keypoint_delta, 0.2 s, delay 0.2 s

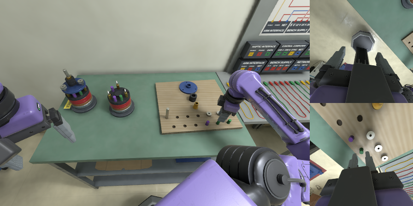R 312 514 368, 0 100 0, 36 0 93, 26. L -239 285 120, 0 100 0, 82 0 57, 94. Base. Head -34 49. Camera 592, 0 75 66, 100 0 0

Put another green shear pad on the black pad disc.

R501537499499499496502499504 L500500500 B500500500
